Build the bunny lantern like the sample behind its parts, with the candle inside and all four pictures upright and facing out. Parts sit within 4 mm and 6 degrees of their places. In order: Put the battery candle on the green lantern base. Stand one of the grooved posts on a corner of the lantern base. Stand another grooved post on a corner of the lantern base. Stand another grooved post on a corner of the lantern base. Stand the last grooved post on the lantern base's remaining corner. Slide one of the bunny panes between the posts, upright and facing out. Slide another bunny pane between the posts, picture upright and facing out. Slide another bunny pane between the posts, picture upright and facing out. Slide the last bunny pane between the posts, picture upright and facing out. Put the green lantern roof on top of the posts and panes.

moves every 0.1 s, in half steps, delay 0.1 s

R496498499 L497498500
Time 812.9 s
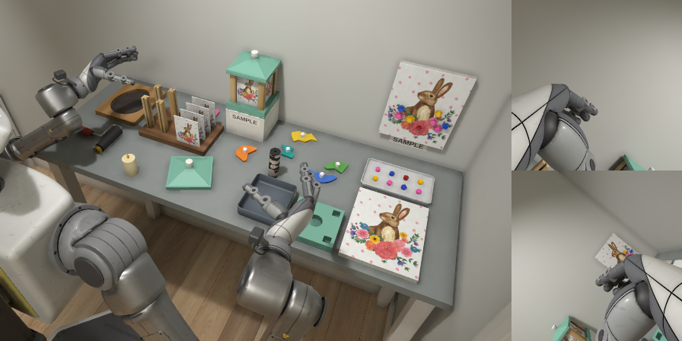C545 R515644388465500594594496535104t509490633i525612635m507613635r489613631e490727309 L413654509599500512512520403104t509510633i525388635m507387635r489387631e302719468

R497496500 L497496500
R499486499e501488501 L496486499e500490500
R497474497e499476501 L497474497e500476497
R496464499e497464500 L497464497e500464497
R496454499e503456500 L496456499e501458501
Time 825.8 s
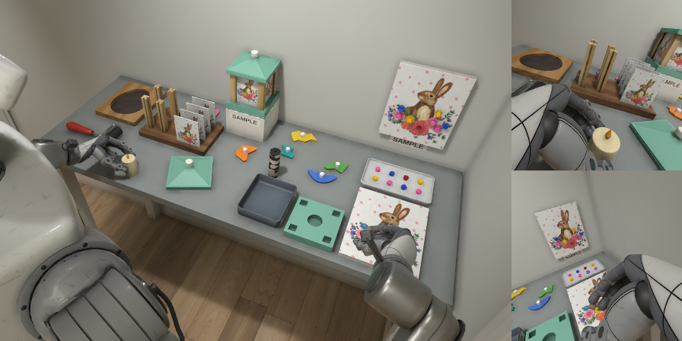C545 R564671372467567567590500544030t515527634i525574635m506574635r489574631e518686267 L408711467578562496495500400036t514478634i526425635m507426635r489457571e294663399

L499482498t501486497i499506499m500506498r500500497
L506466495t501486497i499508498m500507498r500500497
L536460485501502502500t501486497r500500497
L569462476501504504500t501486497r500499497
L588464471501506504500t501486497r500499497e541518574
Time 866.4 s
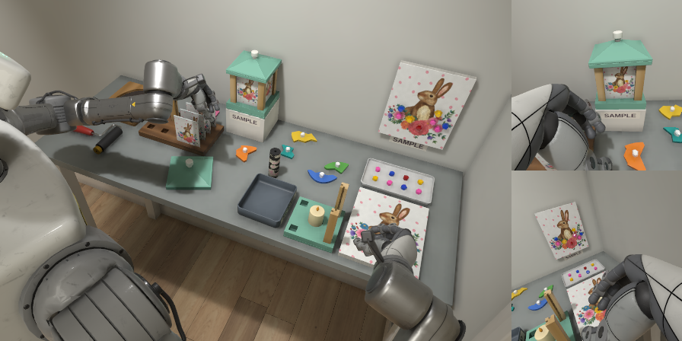C545 R564671372467567567590500544030t515527634i525574635m506574635r489574631e518686267 L471674484545589499499500400034t514474634i526425636m507424635r489456571e369665462

L417500577500510493500e390470490
L417500577500510490500e395468483
L417504579499512488500e402466479
L417506579499514488500e410464477
R499498498 L417506579499516486500e418460477
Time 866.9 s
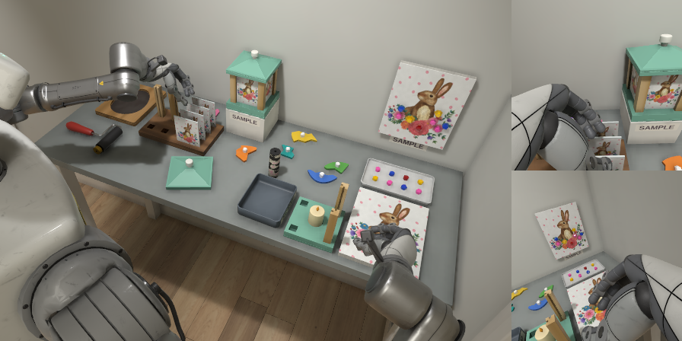C545 R564671372467567567590500544030t515527634i525574635m506574635r489574631e518686267 L450675505551586493488499401034t514474634i526425636m507424635r489456571e340656459

L417508577498518484500
L417508577498518484500
L419508578495518484500
L420510577495518484500
L422510576495518484500
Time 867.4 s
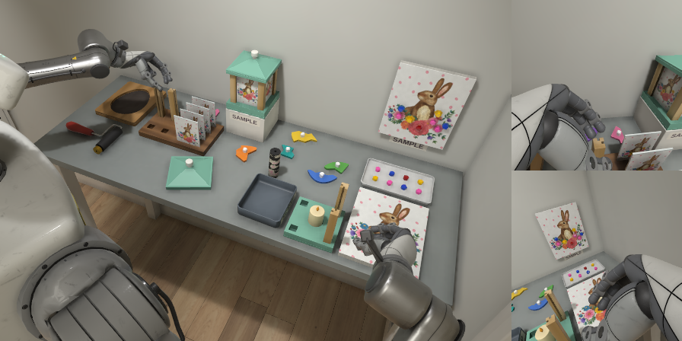C545 R564670372467567567590500544030t515527634i525574635m506574635r489574631e518686267 L428678526561577480470498405034t514474634i526425636m507424635r489456571e322643454

L443516558498514487500
L475526526500508493500
L497530502
hold
hold
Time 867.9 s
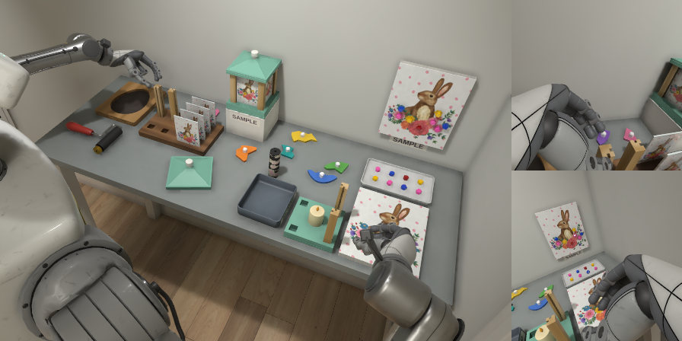C545 R564670373467567567590500544030t515527634i525574635m506574635r489574631e518686267 L419684536565571473462499408034t514474634i526425636m507424635r489456571e322640456

hold
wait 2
L500498497
L504498495
hold
hold
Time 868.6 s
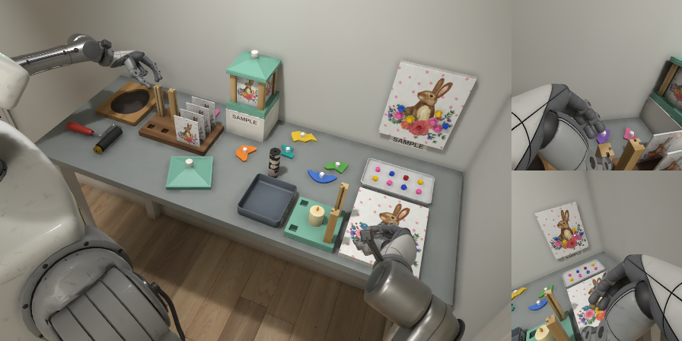C545 R564670372467567567590500544030t515527634i525574635m506574635r489574631e518686267 L419684536564572473462499407034t514474634i526425636m507424635r489456571e323640456

hold
L504512495
L510526493502502499500
L511532494
L506528495
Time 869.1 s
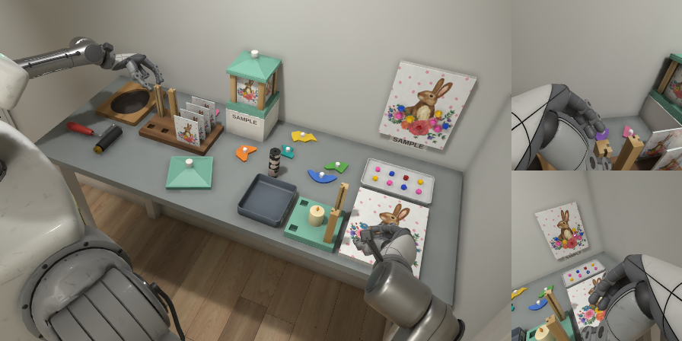C545 R564670372467567567590500544030t515527634i525574635m506574635r489574631e518686267 L421687535564572473462500408034t514474634i526425636m507424635r489456571e323643455

L504516495
hold
hold
Lt500498500i500502500m500501500
L499498498t501495500i500506500m500504500
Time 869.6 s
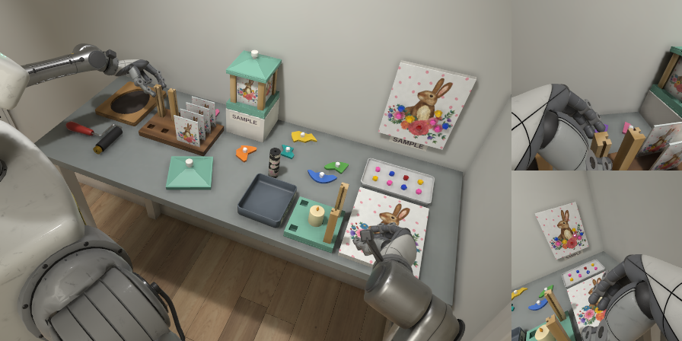C545 R564670372467567567590500544030t515527634i525574635m506574635r489574631e518686267 L422691534564572473461500408034t514474634i526425636m507424635r489456571e325645455

Lt501495500m500504500
Lt501496500i500506500m500504500
Lt501496500i500506500m500504500
Li500506500m500504500
Lt501496500i500506499m500505500
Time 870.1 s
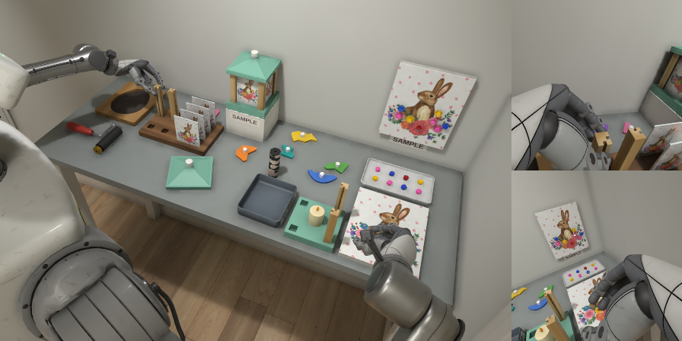C545 R564670372467567567590500544030t515527634i525574635m506574635r489574631e518686267 L422691535564572473461500408019t516468634i526434636m507431635r489456571e325645455

Lt500501500i500501499m500505500
Lm500505500
Lt501494499i499503500m499501500
Lt502486497i499507499m499502499r500500498
Lt502481495i498509498m499505497r500500497
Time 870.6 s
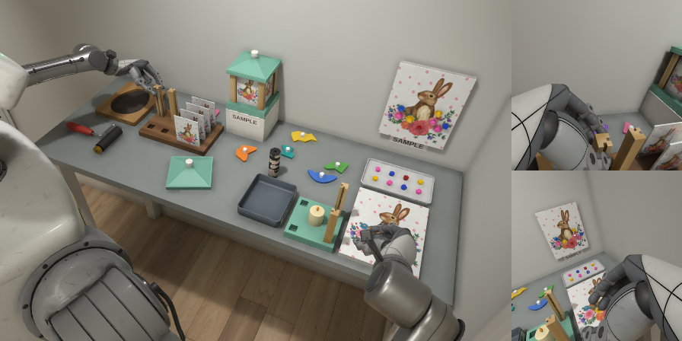C545 R564670372467567567590500544030t515527634i525574635m506574635r489574631e518686267 L422691535564572473461500408017t515468634i526436636m507434636r489456571e325645455

L500494497t502482494i498510496m500507496r500500497
L500480497t502482494i498512496m500508496r500500497
L498458497t502482494r500500497
L498428497500500503500t501482495r500500497
L499404498t501482494i498511496r500499497
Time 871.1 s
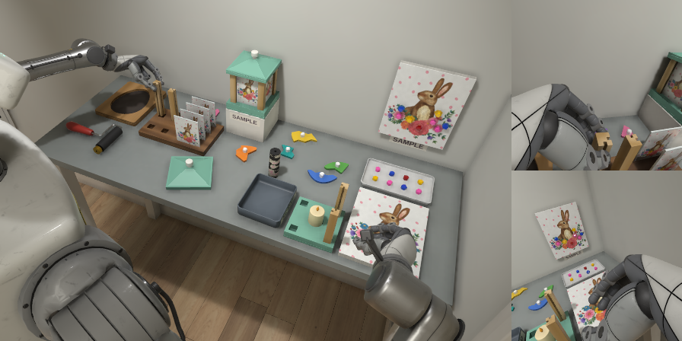C545 R564670373467567567590500544030t515527634i525574635m506574635r489574631e518686267 L422685535564572473461500408015t516466634i526436636m507435635r489456566e324643455

L500388497498500504500t501482494r500499497
L504386495498500504500t501482494r500499497
L516390485499498506500t501482494
L533398470499498506500t501482494r500499498
L557422452498500507500t501482494
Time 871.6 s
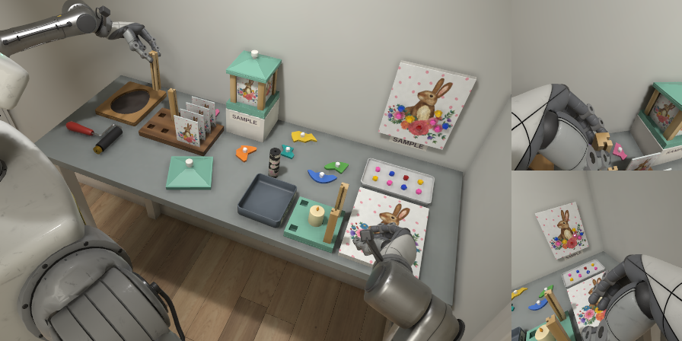C545 R564670373467567567590500544030t515527634i525574635m506574635r489574631e518686267 L424657533561574473463497407015t516467634i526437636m507435635r489455561e321627458

L575450439496500505500t501482494r500499499
L585476434498500504500t501482494
L589490429498500504500t501482494m499507497
L591498427498500504500t501482494
L591498427500500503500t501482494
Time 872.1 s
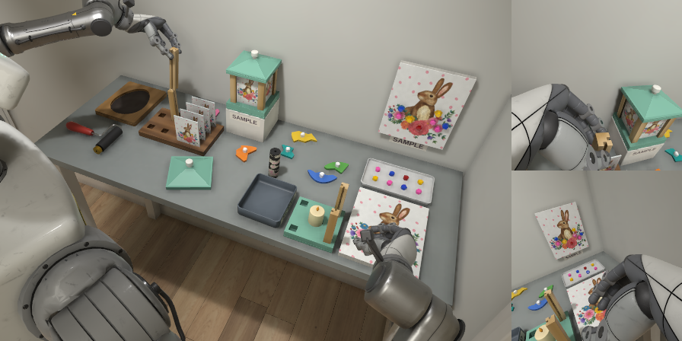C545 R564671372467567567590500544030t515527634i525574635m506574635r489574631e518686267 L445648516558577472463493407015t516467634i526437636m507435635r489454560e328624463

L589496429500500503500t501482494
L589496429498500504500t501482494
L589500429498500504500t501482494
L589502429498500504500t501482495e588528524
L588506427498500504500t501482495e593526521
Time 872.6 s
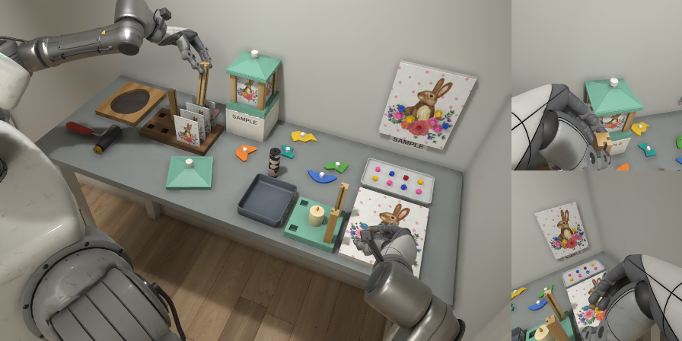C545 R564671372467567567590500544030t515527634i525574635m506574635r489574631e518686267 L469648498555579471464491407015t516467634i526437636m506435635r489454560e346633470

L588510427498500504500t501482495e599530516
L587516430498500504500t501481494e600532510
L586518431498500504500t501482494e604528505
L586522431498500504500t501482495i498511496m500507498e603528498
L584526432498500504500t501482495e601528492
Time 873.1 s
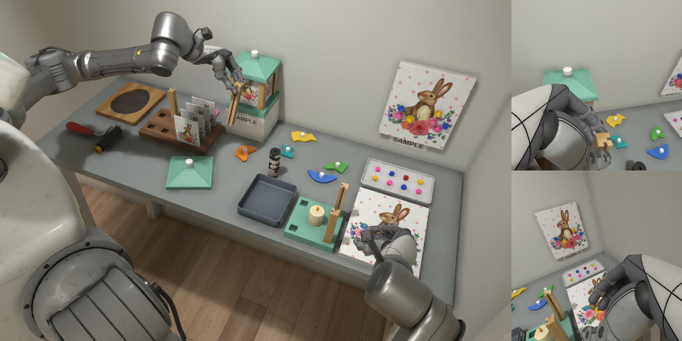C545 R564671372467567567590500544030t515527634i525574635m506574635r489574631e518686267 L493652479551580470465487407015t516467634i526437636m506435635r489454560e372640474

L584532432498500504500t501482494e599526486
L581536435t501481494i497511496e597526480
L581538435500500503500t501482494e595526474
L579542436498498504500t501482495e594524469
L579544436498498504500t501482495e591522465
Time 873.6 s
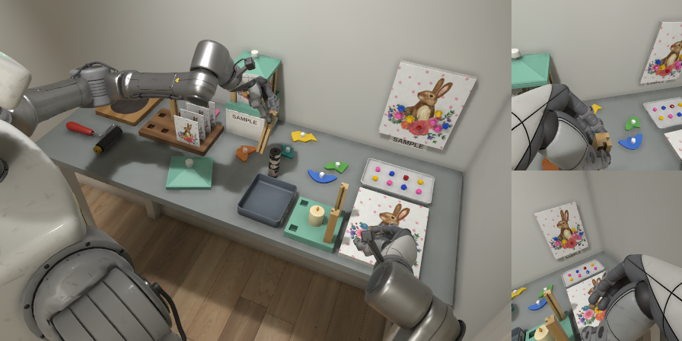C545 R564671372467567567590500544030t515527634i525574635m506574635r489574631e518686266 L517662461548582469466484407015t516467634i526437636m507435635r489454560e398647470

L578544437498500504500t501482495e587520460
L578544437498500504500t501481494e586518455
L578544437t501482494e584514452
L576544438500498503500t500482494
L568540444500500503500t500482494
